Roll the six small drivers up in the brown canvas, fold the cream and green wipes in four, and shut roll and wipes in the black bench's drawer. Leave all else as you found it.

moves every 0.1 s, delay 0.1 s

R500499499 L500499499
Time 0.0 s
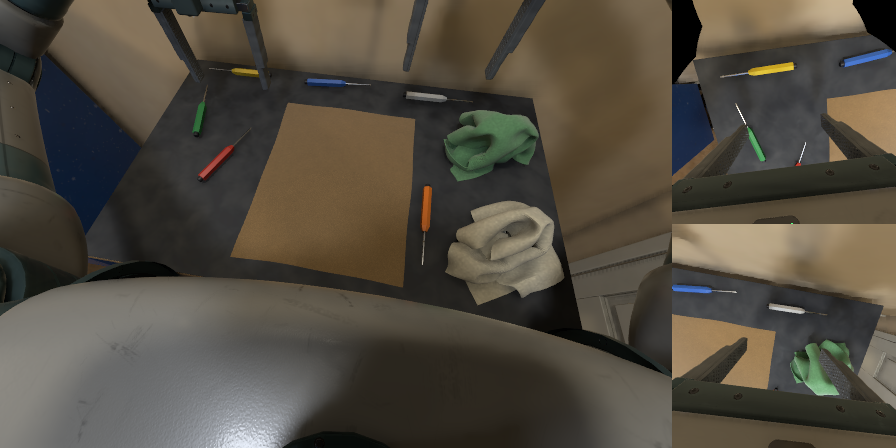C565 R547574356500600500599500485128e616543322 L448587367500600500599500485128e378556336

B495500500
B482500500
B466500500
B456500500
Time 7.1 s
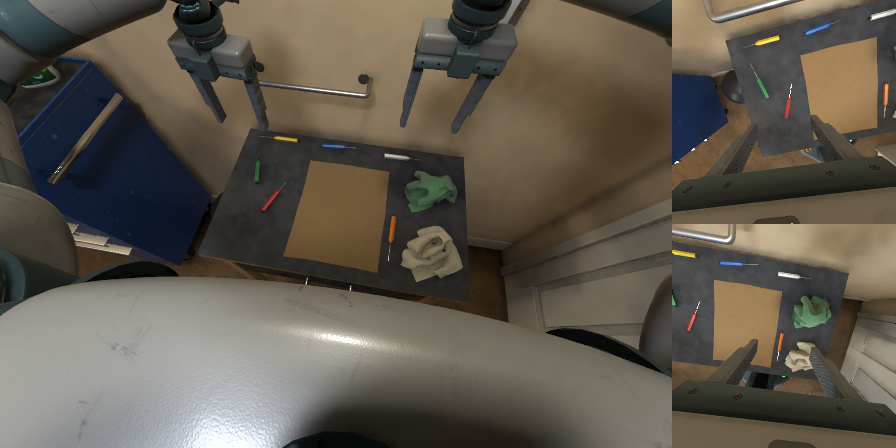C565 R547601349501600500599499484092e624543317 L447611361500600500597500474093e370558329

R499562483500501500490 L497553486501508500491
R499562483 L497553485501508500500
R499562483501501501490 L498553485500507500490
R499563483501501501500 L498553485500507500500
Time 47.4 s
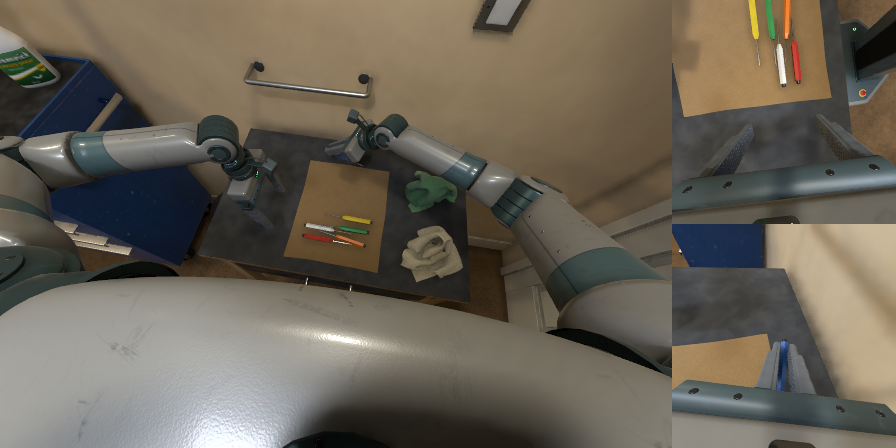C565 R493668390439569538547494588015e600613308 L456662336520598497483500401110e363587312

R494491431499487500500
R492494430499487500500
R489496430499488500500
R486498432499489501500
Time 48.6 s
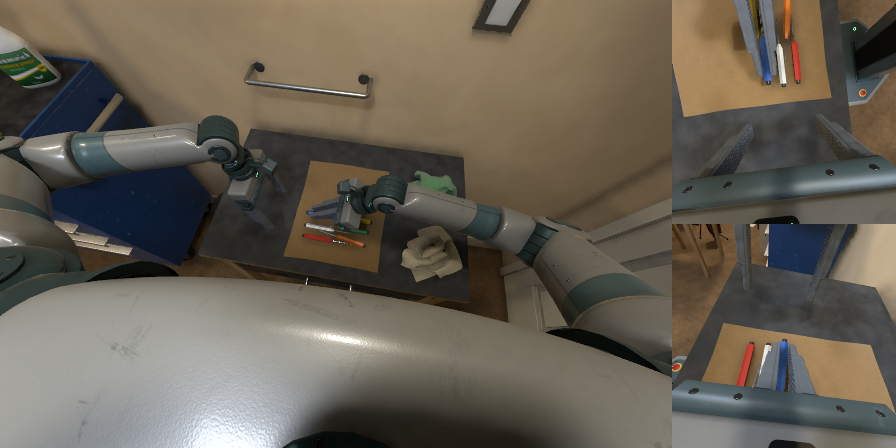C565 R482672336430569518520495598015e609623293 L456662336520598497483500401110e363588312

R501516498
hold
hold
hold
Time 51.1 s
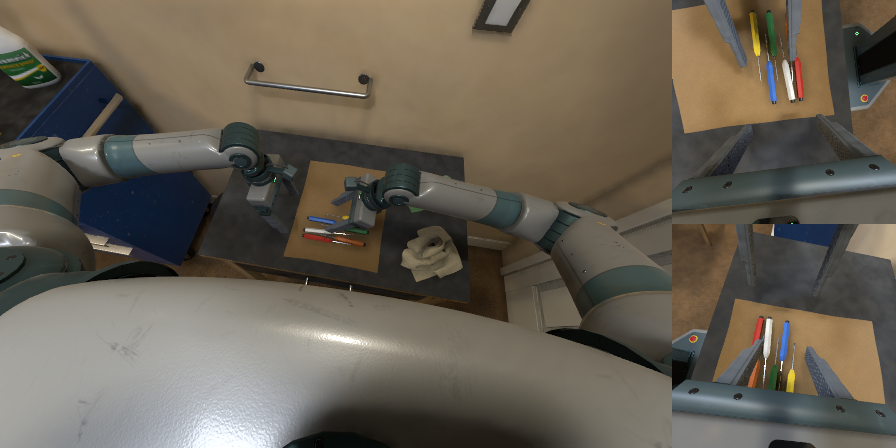C565 R499667331450586512518497598090e614612300 L470665333519598497483500401113e376596321

R533497488495500479517 L544506490
R533498488495500479500 L538511490500500501500
R530501489495499480503e489481522 L529515492
R523511491495499485500 L517519495
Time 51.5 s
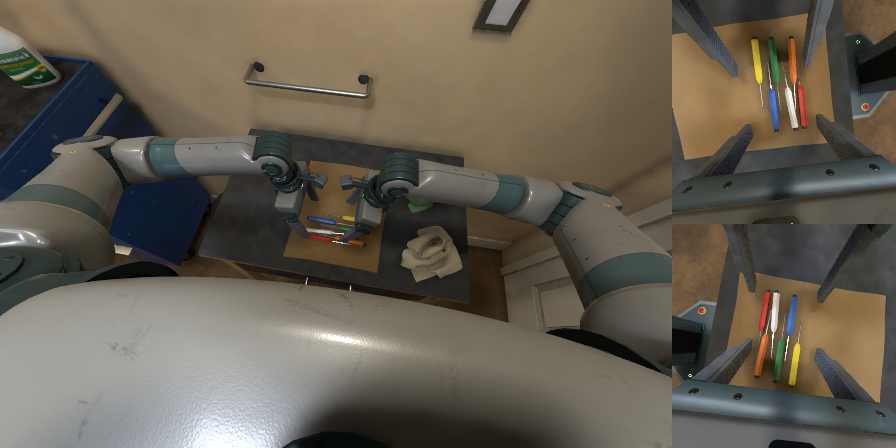C565 R510667327472596507517498598114e611606307 L484668330518598497483500401113e389603326

R514521495497500490500 L508521498
R507528496498500495500 L503522498
R502529498 L501522498
R501525498 L500518499
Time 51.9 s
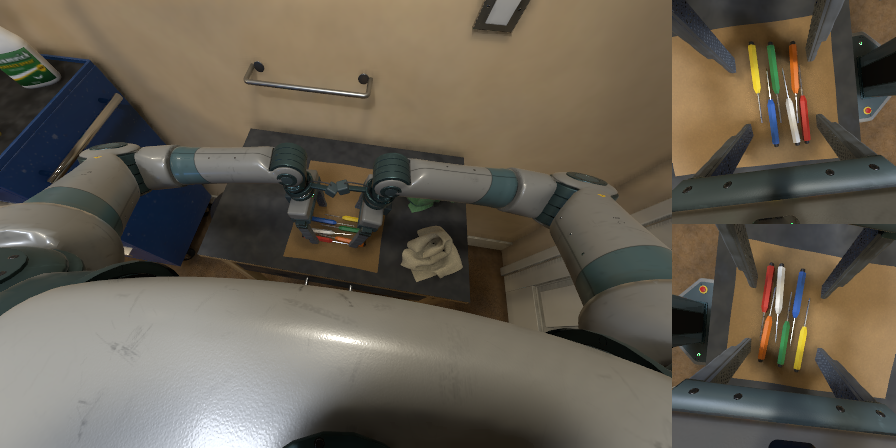C565 R514674326482598503517500599114e609607307 L487675329517598497483500401113e391607325

R500518499 L500514499
R500510499 L500508499501500500500
hold
hold
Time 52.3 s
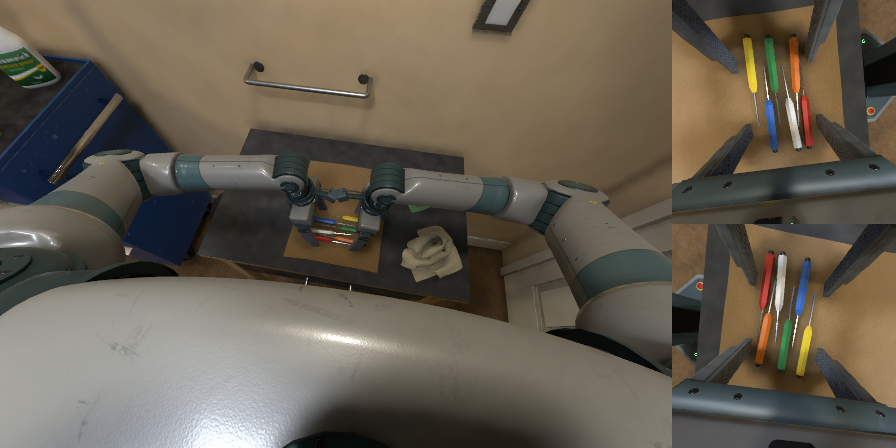C565 R514680326483598503517500599114e609610306 L487680329517598497483500401113e391609324

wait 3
L500499500
hold
hold
R501499500500500500496 L500500500500500500496
hold
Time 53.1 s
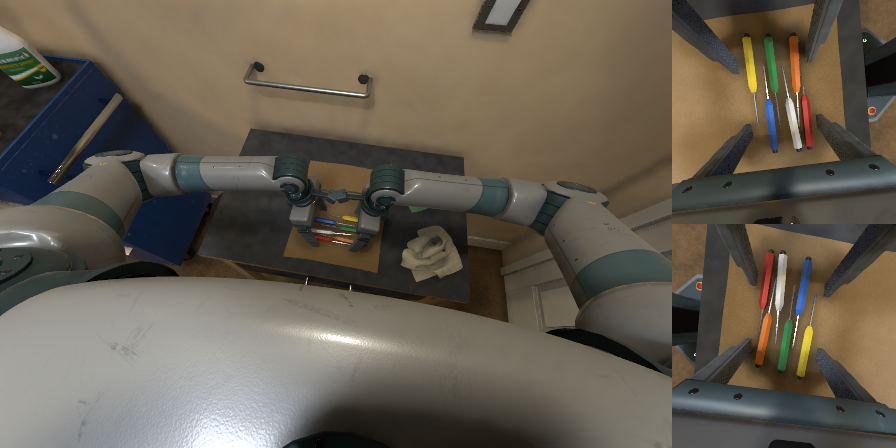C565 R514680326483598503517500599114e609610306 L487680329517598497483500401113e391609324

R500499500500500500496
L500499499
R500499499500500500496 L500499499500500500496
R500499499
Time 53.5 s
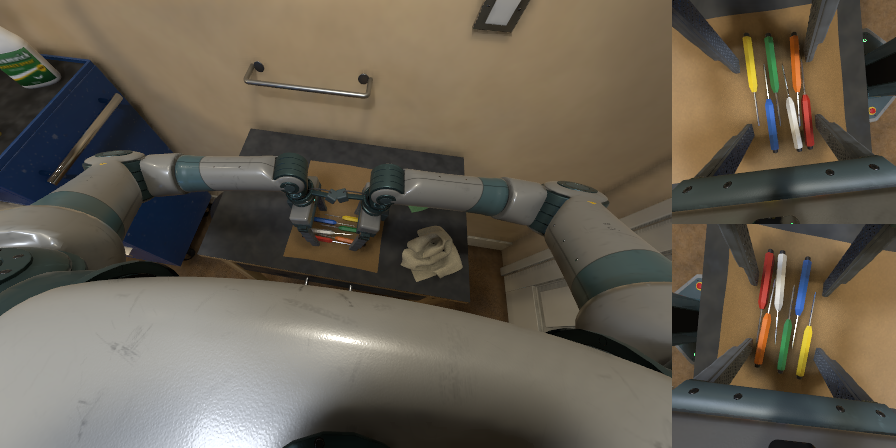C565 R514680326483598503517500599105e609610306 L487680329517598497483500401104e391609324

R500499500501500500496 L501499499500500500496
L501499500
R500499500500500500496 L501499500500501501496
R500499500
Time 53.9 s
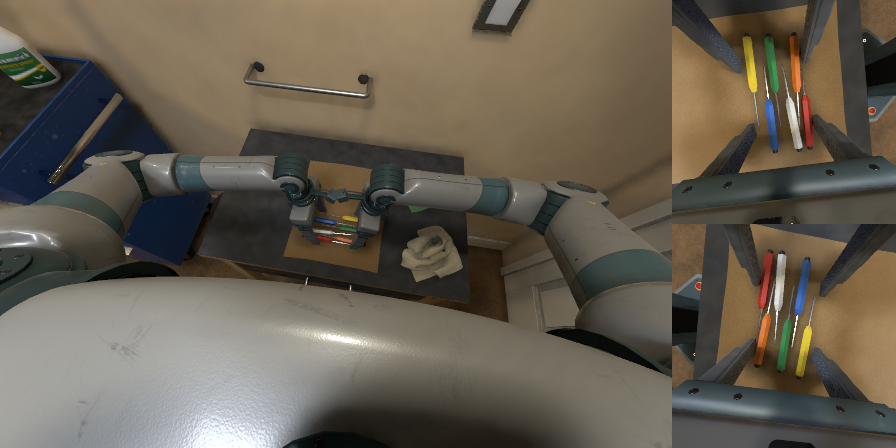C565 R514680326483598503517500599097e609610306 L487680329517598497483500401096e391609324

R500499500500500500496 L501499499500500500496
hold
R500500499500500500496 L500499499500500500496
R500500499 L500499500
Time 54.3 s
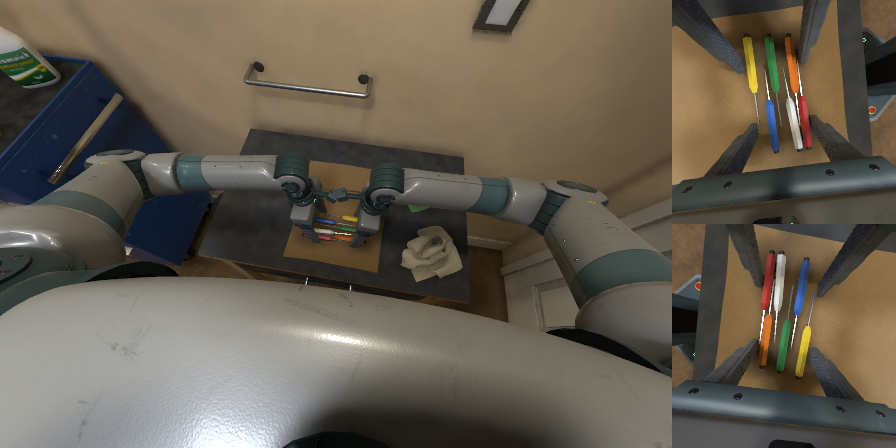C565 R514680326483598503517500599089e609609306 L487680329517598497483500401088e391609324

R500499500500500500496 L500499500500500500496
R500499500
R500499500501500500496 L501499499500500500496
hold
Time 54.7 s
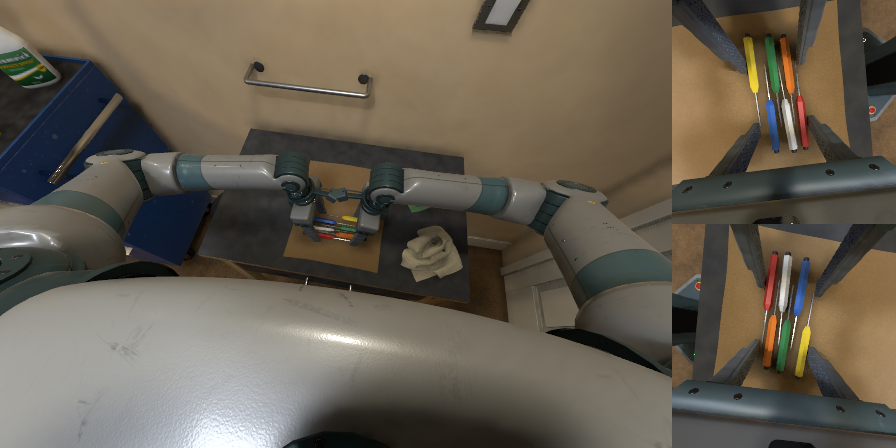C565 R514680326483598503517500599085e609609306 L487680330517598497483500401085e391609324

R500499499500500500496 L500499499500500500496
hold
R500499499500500500496 L500499499500500500496
hold
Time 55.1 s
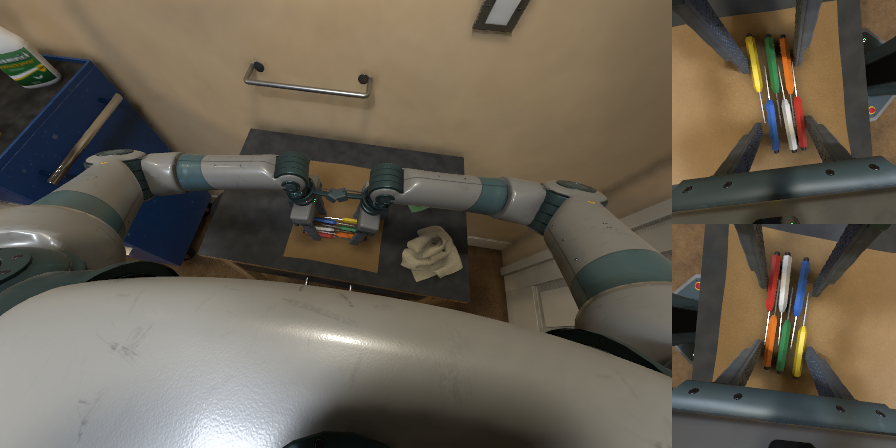C565 R514680326483598503517500599077e608609306 L487680330517598497483500401077e391609324

R500499499500500500496 L501499499500500500496
hold
R500499500500500500496 L501499500500500500496
hold
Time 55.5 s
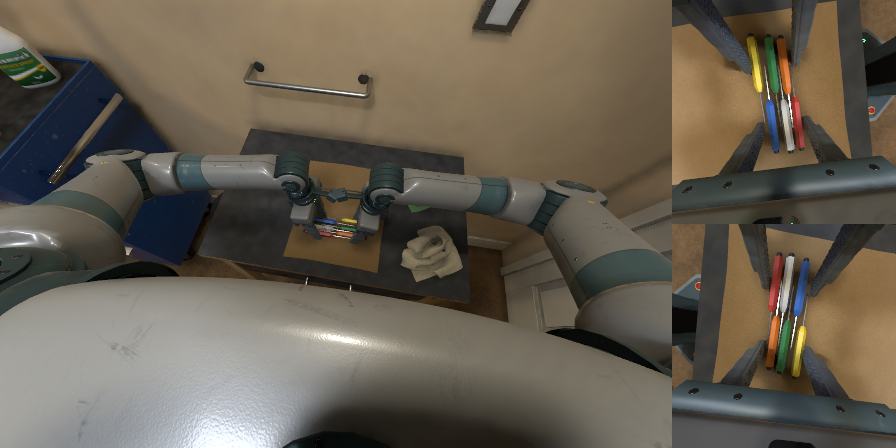C565 R514680326483598503517500599065e608609306 L487680330517598497483500402064e392609324

R500500500500500500496 L500499500501500500496
hold
R500499499500500500497 L500499499500500500497
hold
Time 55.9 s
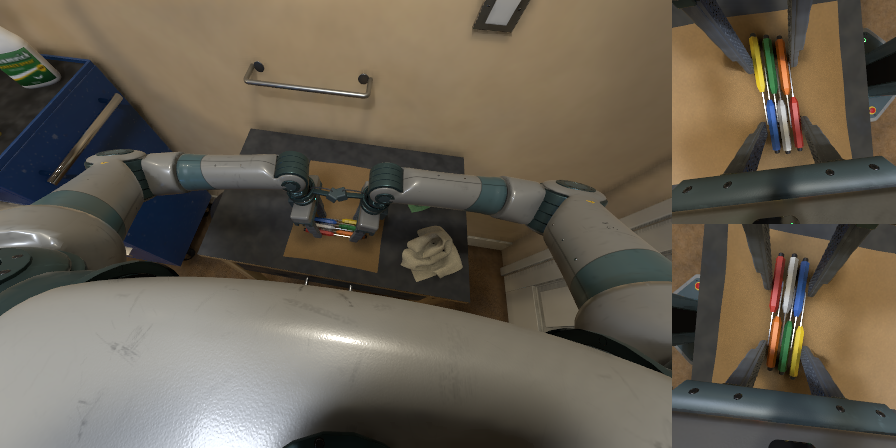C565 R514680327483598503517500599058e608609307 L487680330517598497483500402057e392609324

hold
hold
R501499499500501500508 L500500499500500500508
hold
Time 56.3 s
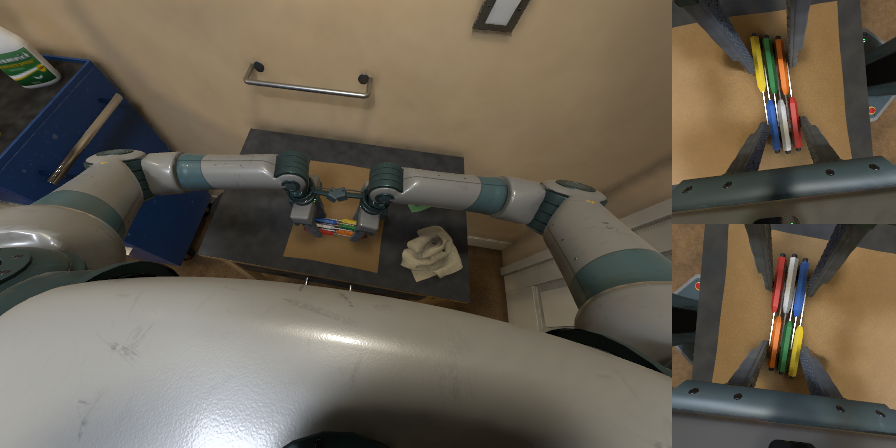C565 R514680327483598503517500599058e608609307 L488680330517598497483500402058e392609324

R501498499 L500498499501500501500
R501492499 L499492499
R502485498500500500493 L498484498501500501493
R503478490500500498500 L495477492500500502500
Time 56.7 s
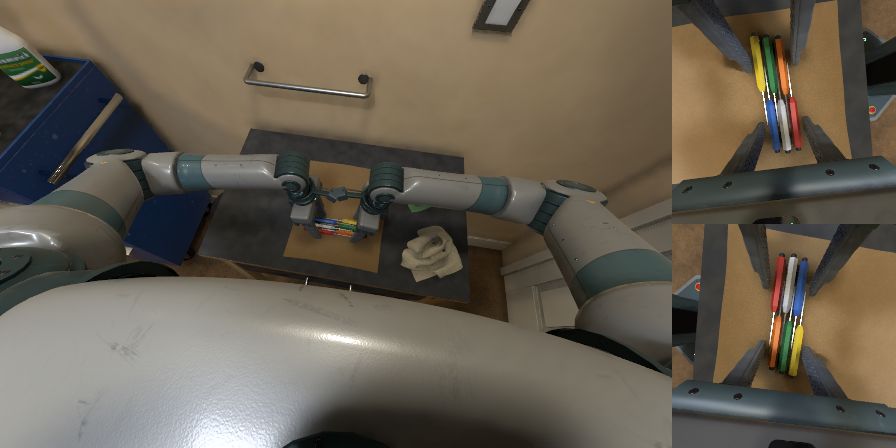C565 R514679327483598503517500598066e609609307 L487679330517599497483500402066e392609325

R503475479500500496483 L490475483501500504484
R503481464499500492500 L485481469501500508500
R503491452498500489490 L480491458502500511490
R502501448498500488500 L480501454502500512500
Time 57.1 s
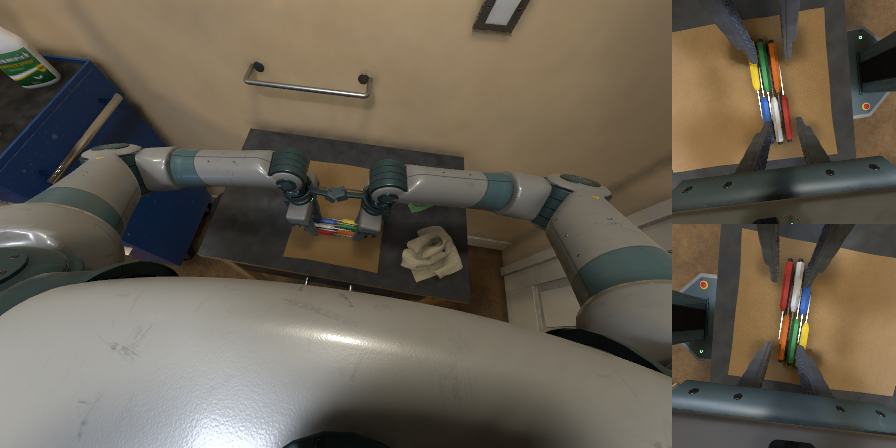C565 R515672319488599503518500598033e606608309 L484672323511599498483500401032e392607326

R502508452498500489500 L481508458502500510500
R502516465 L486516469501500507500
R502521477 L491521480
R502521487 L495521489
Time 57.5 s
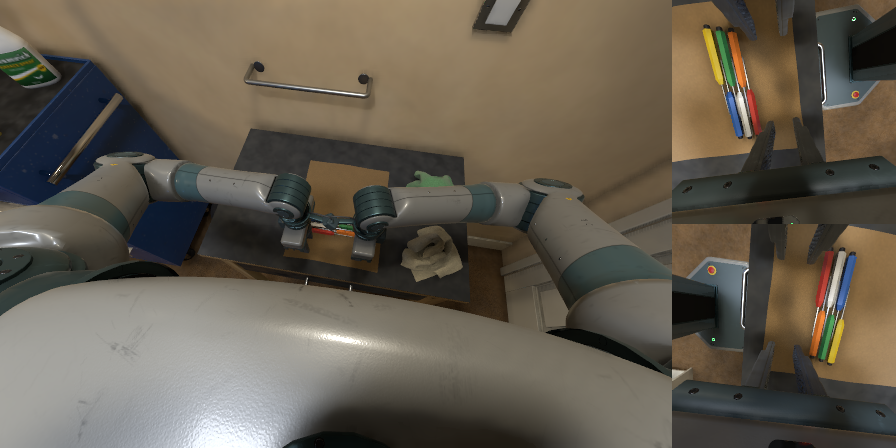C565 R516675304499600501518499598033e601614308 L478675311501600501483501401032e394612323

R501517493 L498516494
R501510496 L499509497
L500504498
hold
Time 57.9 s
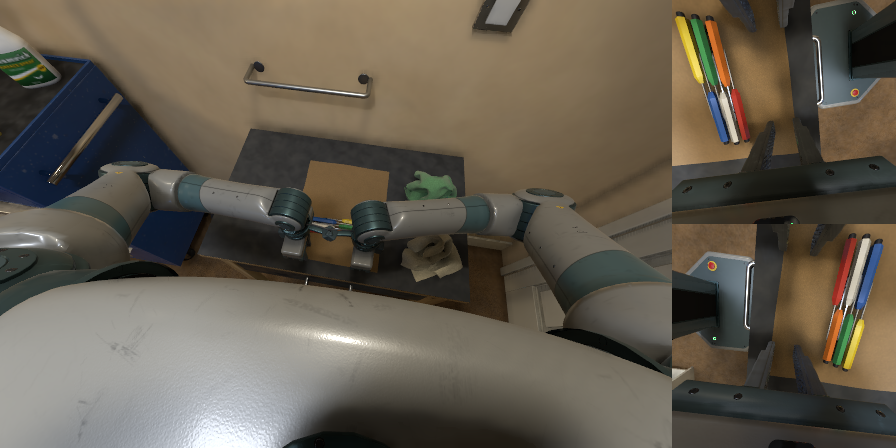C565 R516680302500600500518500598033e601616306 L477680309500600500483500401032e394614321

hold
hold
R500500499 L500500499
R500501499 L500501499
R500502499 L500502499
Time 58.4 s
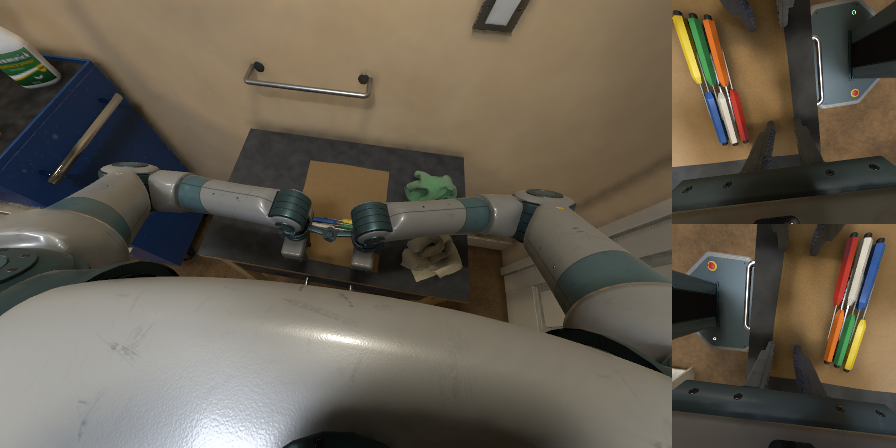C565 R516681302500600500518500598033e601616306 L477681309500600500483500401032e394614321

R500502499 L500503499
R501503499 L500504499
hold
hold
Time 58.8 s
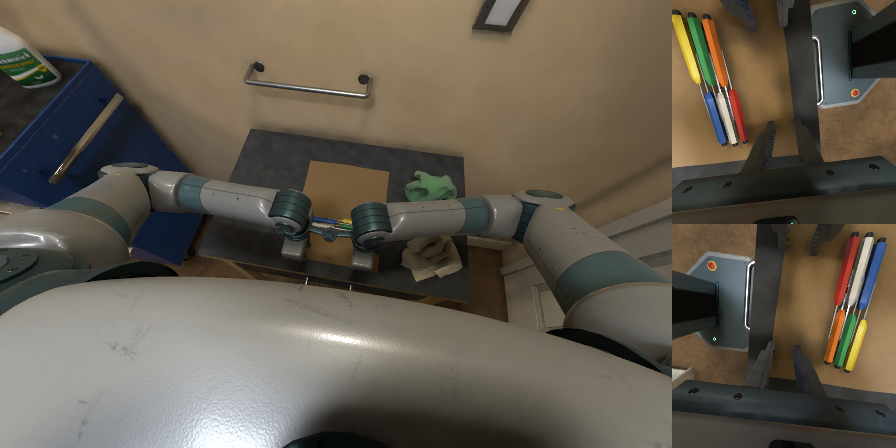C565 R516681302500600500518500598032e601616306 L477681309500600500483500402032e393614321

L500503499
R501502500500500500497 L500502499500500500497
L500502500
R501501501500500499495 L500502501500500500493
R501501502 L501502502
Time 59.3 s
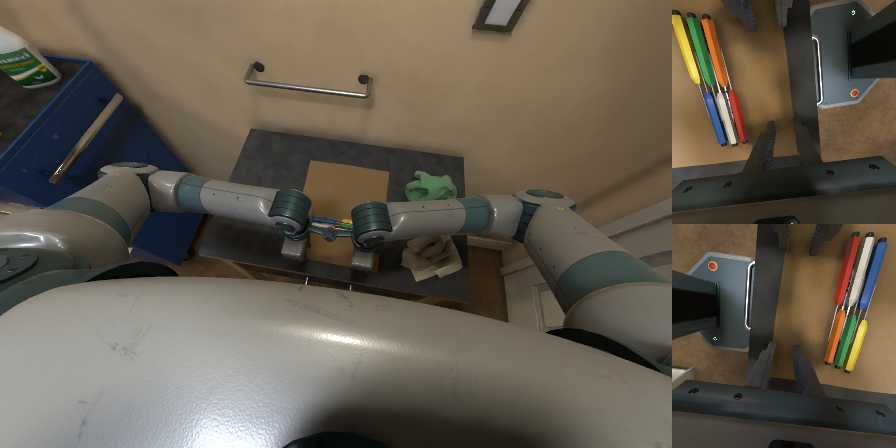C565 R516681302499600500517500598030e601616306 L477681309500600500483500402030e393614321

R501502503500500500494 L501502503501500500494
R501502503 L501502503
R501502503501500500495 L501502503501500500495
R501501504 L501502504
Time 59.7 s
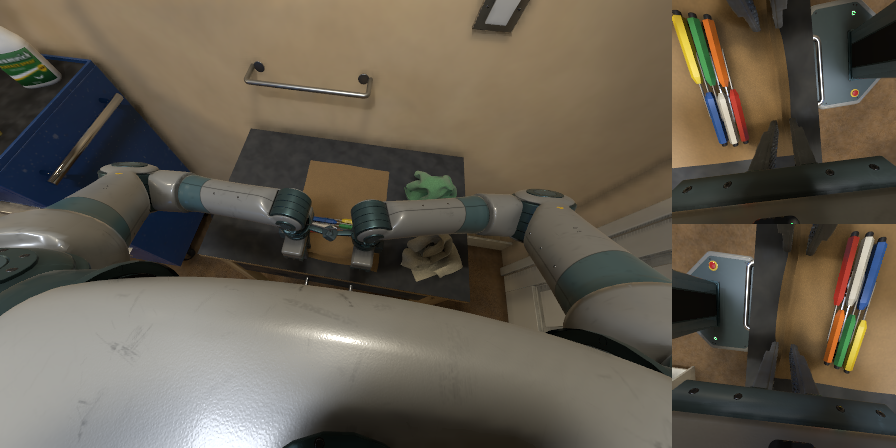C565 R516681303500600499517501598020e601616306 L477681309500600500483500402021e393614322

R501502504501500500495 L501502505500500500495
R501502504
R502502504500500500497 L500502505501500500497
R502502505 L500502505
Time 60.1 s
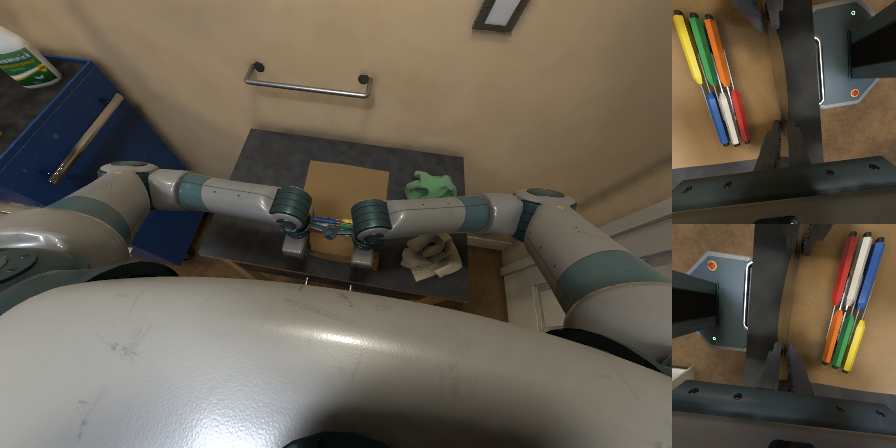C565 R516681304500600500517500599011e601615307 L477681310500600499482499402011e394614322

R502501505501500500495 L500502505501499500495
R502502505 L501502505
R502502504
L501502504
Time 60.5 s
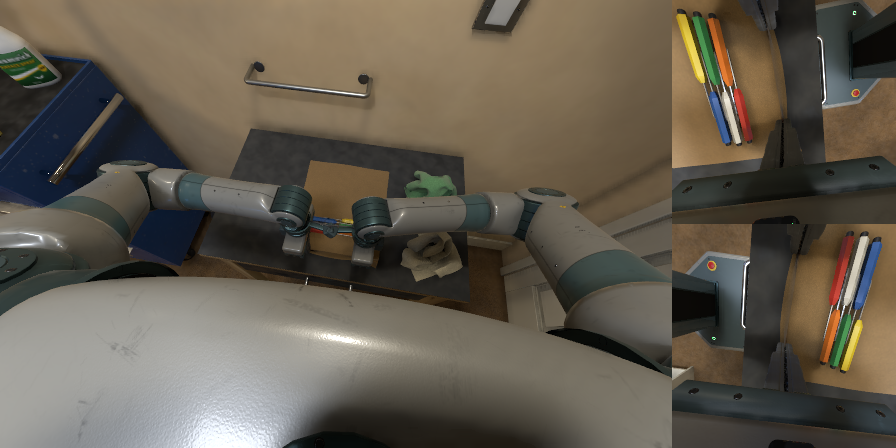C565 R517681305499600500517500599002e602615307 L477681311500600500483500401002e394614322

R501502504
R501502503
hold
R501501502 L500503502
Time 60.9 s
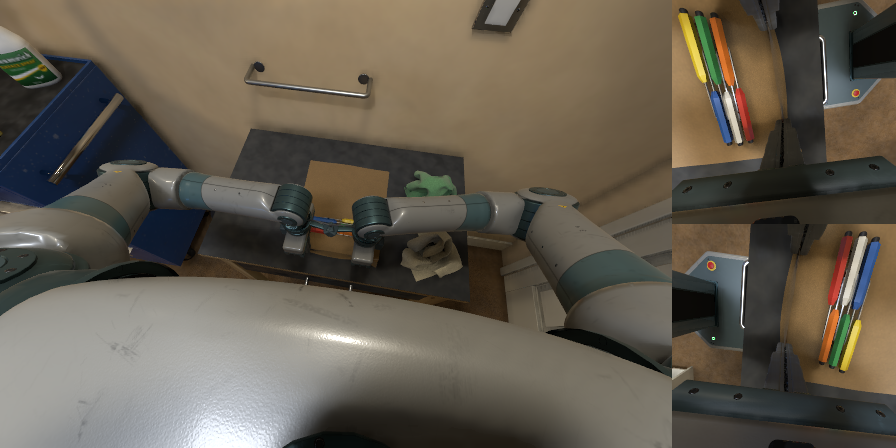C565 R517681305499600500517500599002e602615307 L477681312500600500483499401002e394613323

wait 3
R502497503 L501498504
R502492505500500499500 L501493506
R502486508 L502487508
R502481509498500499500 L502481509499500501500
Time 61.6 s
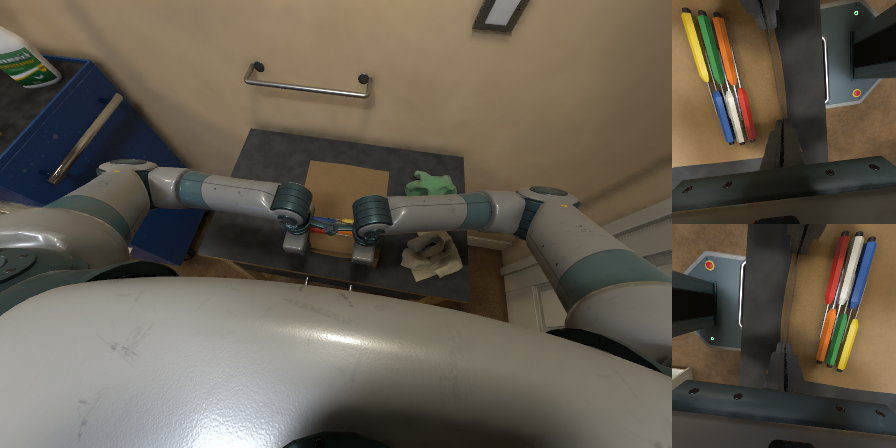C565 R517680306500600500517500599002e602613308 L478680313500600500483500401002e394612323

R502480511497500500500 L502479511497500501500
R503481514495500501500 L503481514495500501500
R503484517493500501500 L504484517494500501500
R504487520492500502500 L504488519493500501500
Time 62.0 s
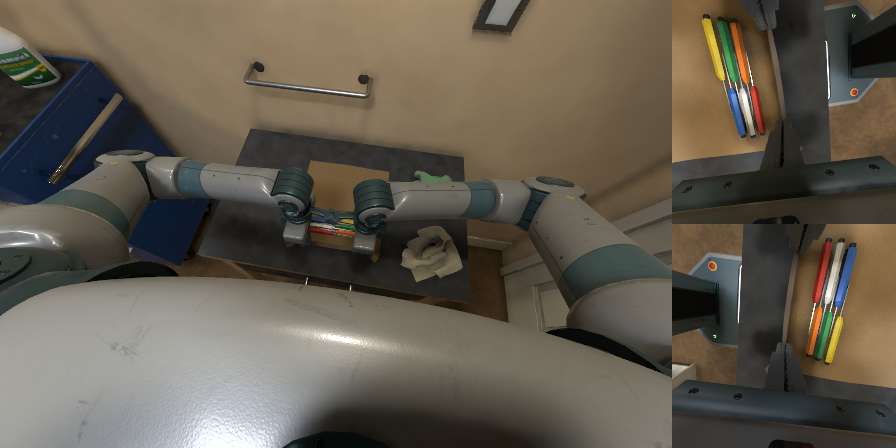C565 R518674310500600497517503598002e602610310 L478674316499600497483497401002e395609326

R504491521492500502500 L504491521493500501500
R504494522493500502500 L504494521492500502500
R504498522493500501500 L504497522493500502500
R504501522493500501500 L504501522493500502500
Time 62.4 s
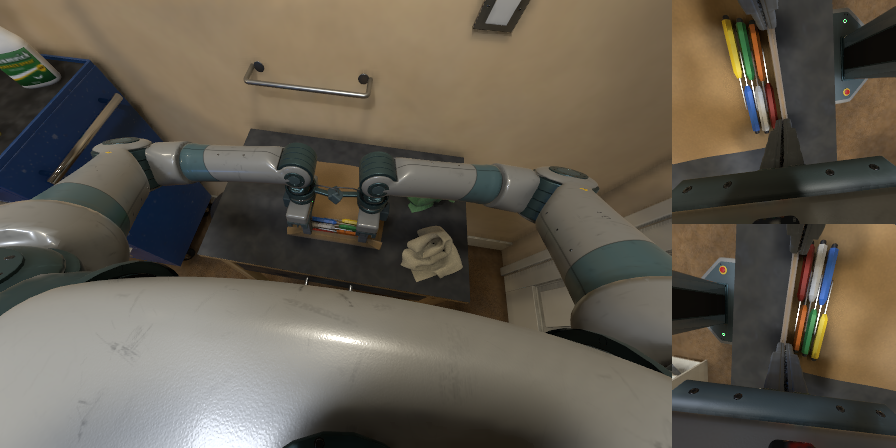C565 R519671317498599488517513598002e604606312 L479671323498599489483488402002e396605329

R503506520493501501500 L503506521493500501500
R503509519493501501500 L503508519493500501500
R503510515494500501500 L502509515494500501500
R502508510496500501500 L502508510495500501500
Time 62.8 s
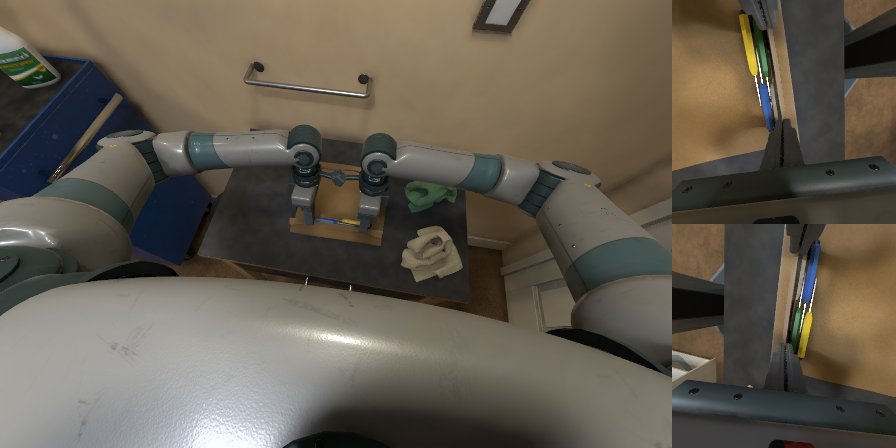C565 R520673325497597478517522596002e602604314 L480673331496598479484478404002e400604332

R501505505498500501500 L501505505
hold
hold
hold
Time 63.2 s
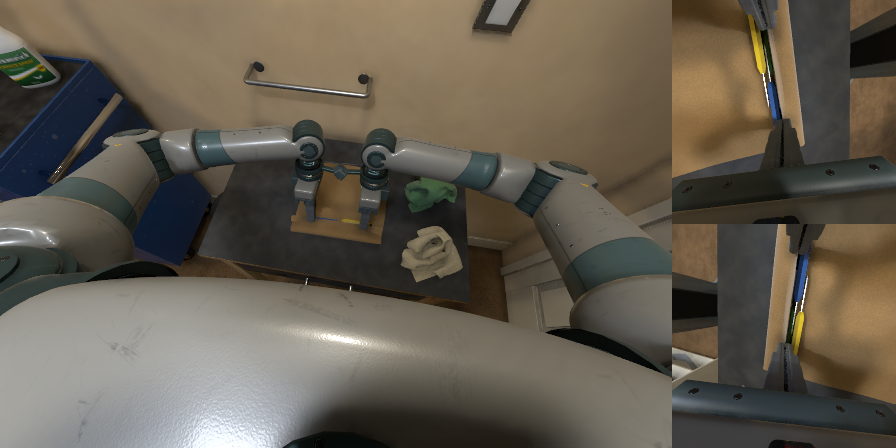C565 R520675327496597475517525595002e602604313 L481675333495597475484475405002e401604333

hold
R501499500497500501500 L500500500498500500500
R501499501494500501500 L501499501494500501500
R501499502490500502500 L501498502490500501500
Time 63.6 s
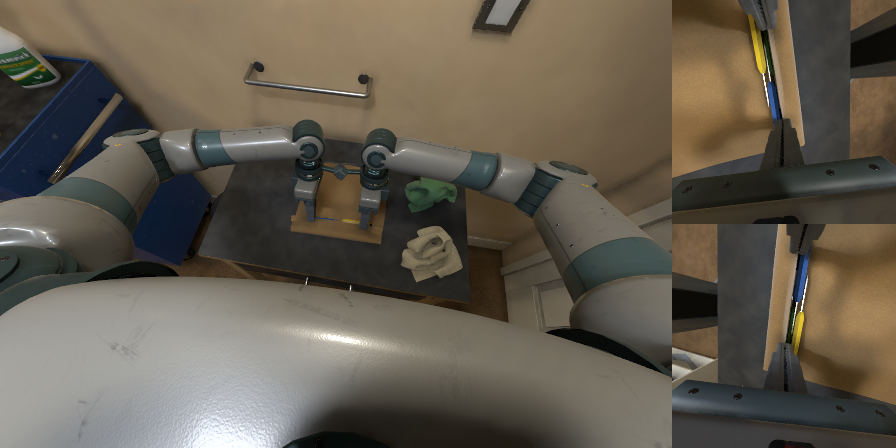C565 R520675327495596473517527595002e602605314 L481675333495596474484474405002e402604333

R501498503488500502500 L501497503488500502500
R501498504487500503500 L501497503487500502500
R501497504486500503500 L501497503486500502500
R501497504486500503500 L501497503485500502500
